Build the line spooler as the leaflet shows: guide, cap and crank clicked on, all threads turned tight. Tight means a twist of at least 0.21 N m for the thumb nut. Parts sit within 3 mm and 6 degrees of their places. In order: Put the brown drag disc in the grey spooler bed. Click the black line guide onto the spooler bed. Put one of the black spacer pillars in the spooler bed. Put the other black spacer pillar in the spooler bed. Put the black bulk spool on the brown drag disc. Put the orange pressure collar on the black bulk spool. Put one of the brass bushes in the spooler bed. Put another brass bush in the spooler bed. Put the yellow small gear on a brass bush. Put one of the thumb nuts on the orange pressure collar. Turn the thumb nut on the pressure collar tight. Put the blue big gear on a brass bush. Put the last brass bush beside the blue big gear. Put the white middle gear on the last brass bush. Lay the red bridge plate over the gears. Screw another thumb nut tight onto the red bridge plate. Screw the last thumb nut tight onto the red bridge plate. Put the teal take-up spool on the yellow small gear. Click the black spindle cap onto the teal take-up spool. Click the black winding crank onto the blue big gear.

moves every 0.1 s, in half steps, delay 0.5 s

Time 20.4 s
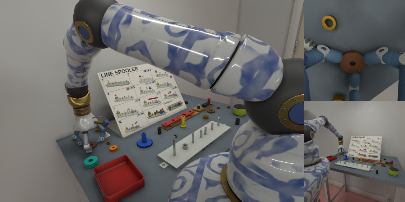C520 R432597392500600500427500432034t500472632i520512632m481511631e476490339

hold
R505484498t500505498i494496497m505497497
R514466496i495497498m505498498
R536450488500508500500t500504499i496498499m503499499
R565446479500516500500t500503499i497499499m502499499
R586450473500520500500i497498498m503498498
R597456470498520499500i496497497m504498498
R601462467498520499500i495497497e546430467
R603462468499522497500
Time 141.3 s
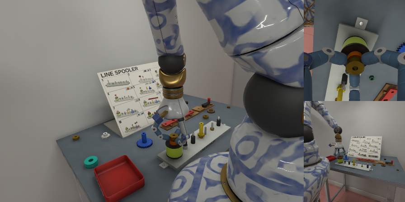C520 R513577366500600500447500585027t500478632i519510631m481511631e504451315

R500500500501388498500
R502500501502394501500
R501498498500432500500t500500499m501499499
hold
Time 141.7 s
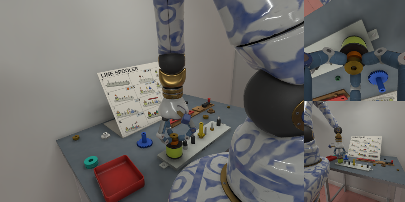C520 R513577366499600500401499517027t500478632i519510631m482513631e513447320

R500500500
hold
Rt500500501i499501502m498500502
Rt500501501i499501501m499499501
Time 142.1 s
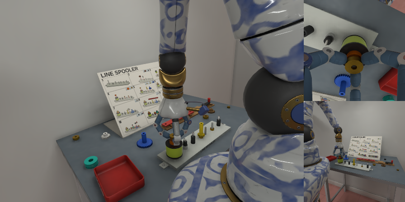C520 R513577366499600500420500440026t500478632i519510631m483512631e519445324

R503500499500508500500t500503499i496499499m502497499
R500500500500546500500t500504499m504497498e485504489
R500500500500588500500t500504499i496498498m504496498
R500500500500610500500m505496498
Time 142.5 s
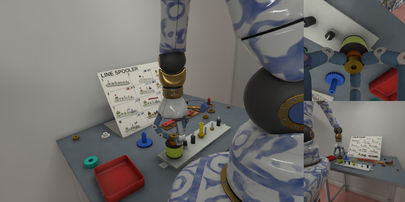C520 R513577366500600500427500432026t500478631i519510631m483512630e520445324

R501500498499614502500t500505498i495498497m505495497e466510483
R500500500499614502500i494497497m507494496
R501500498497614501500t500505497i493496496m508494495
R501500498498612499500t500506497m509493495
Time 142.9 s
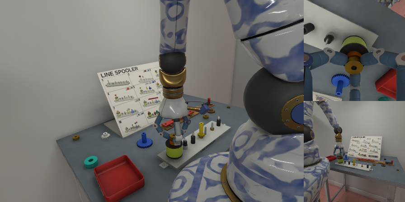C520 R513577366500600500414500450024t500480632i517510631m483511631e519445324

R501500498500614500500i492496495m509493494e456522475
R501500498499614502500
R501500498499614502500t500505497i493496496m507494495e451528477
R501500498497612501500t500504498m507494496
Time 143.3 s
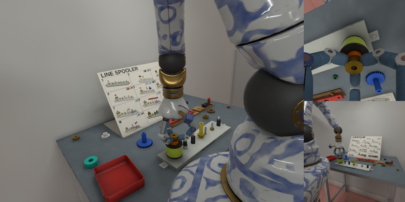C520 R513577366500600500405500531023t500481632i516510631m483511631e512447320

R499500497498614499500i494497497m506494496
R502502497498614499500t500503498e452538475
R502502497500614500500
R502500497500612500500i495497497
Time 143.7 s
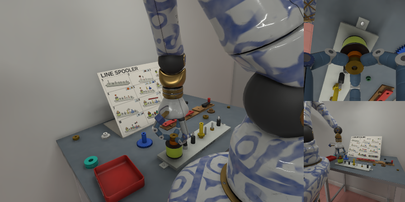C520 R513577366500600500458500591022t500481632i516510631m484511631e503451315

R502500497499612502500i494497497m505495497e457540483
R500502496497614501500
R500502496498614499500
R500502496498614499500
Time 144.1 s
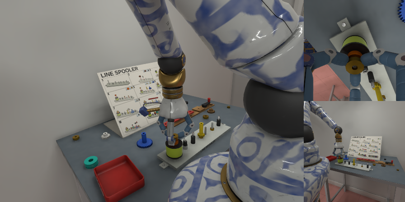C520 R513577367500600500539500592023t500481632i517510631m484511631e493458310

R500502496500614500500i493498496e469542485
R500502496497614501500
R500502496497606501500i494498497m504496497
R500502496498568499500t500501499i498499499m501499499e483526493
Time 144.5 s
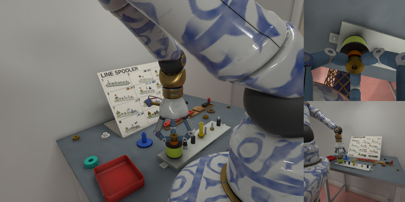C520 R513577367500600500594500533023t500481632i517510631m484511631e484467307

R500500496500520500500t500499500i500500501m500501500
R500500496500460500500t500499500i501501500m499501500
R502500497500412500500t500499500i501502500m498501500e518472505
R501502498500388500500i501501500
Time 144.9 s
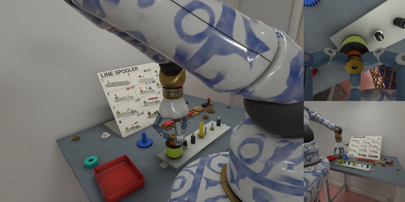C520 R513577367499600500589501454023t500480632i517510631m485511631e478475304

R500502500500384500500
R500500500502384501500e532460509
R500498500502386501500
R500498500503386499500
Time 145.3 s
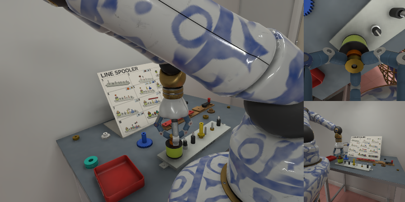C520 R513577366500600500589500454026t500479632i519510632m484512631e476477304

R500498500501386498500e538460514
R500500500500386500500i499499499
R500500500500384500500e541462521
R500498500502386501500i499499499
